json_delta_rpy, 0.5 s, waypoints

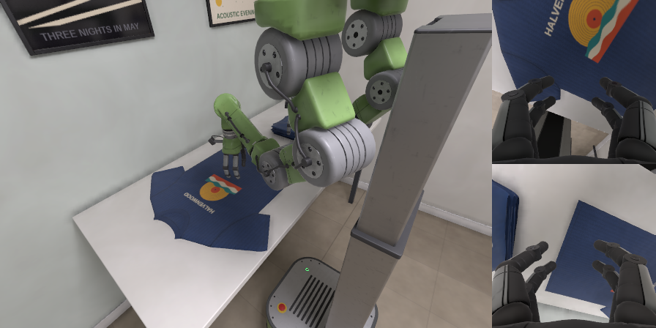R 371 -306 193, 8 1 -100, -40 92 -2, 69, tips 18 -47 147, 18 38 147, -18 38 147, -18 -38 147. L 392 84 180, 0 -1 -100, 45 -89 1, 69, tips 18 47 147, 18 -38 147, -18 -38 147, -18 38 147. Base. Camera -136 570 694, 57 -59 -57, -75 -65 -8

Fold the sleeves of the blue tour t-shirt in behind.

{"right": {"position": {"x": 7.7, "y": 3.8, "z": -42.0}, "rotation": {"roll": -0.8, "pitch": 1.1, "yaw": 20.8}, "grip": 0.32, "thumb": {"thumb_x": 0.0, "thumb_y": 12.5, "thumb_z": -0.5}, "index": {"index_x": 0.0, "index_y": -12.1, "index_z": -1.5}, "middle": {"middle_x": 0.0, "middle_y": -12.1, "middle_z": -1.5}, "ring": {"ring_x": 0.0, "ring_y": 12.1, "ring_z": -1.5}}, "left": {"position": {"x": 2.3, "y": 68.1, "z": -38.0}, "rotation": {"roll": 0.4, "pitch": -0.1, "yaw": 19.9}, "grip": 0.31, "thumb": {"thumb_x": 0.0, "thumb_y": -12.2, "thumb_z": -0.5}, "index": {"index_x": 0.0, "index_y": 12.2, "index_z": -1.5}, "middle": {"middle_x": 0.0, "middle_y": 12.2, "middle_z": -1.5}, "ring": {"ring_x": 0.0, "ring_y": -12.2, "ring_z": -1.5}}}
